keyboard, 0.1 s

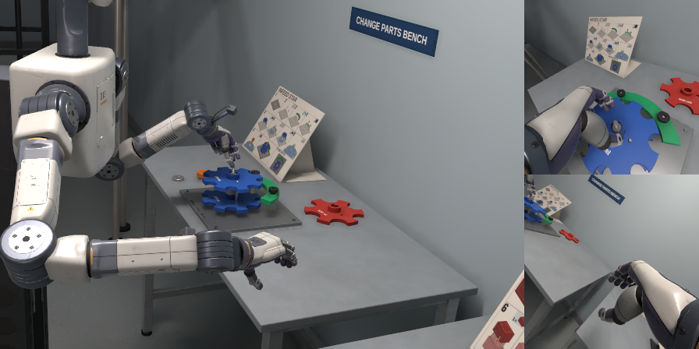R 71 674 1220, 33 86 38, 56 -50 65, 56, tips 15 11 125, 21 82 126, 4 82 125, -12 83 122, -27 85 109. L -33 713 2007, 46 89 -5, -13 1 -99, 51, tips 15 -14 125, 24 -80 125, 6 -80 125, -10 -40 65, -22 -39 59. Base. Camera 887, 3 35 94, 100 -8 0

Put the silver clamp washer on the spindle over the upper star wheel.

L> x1
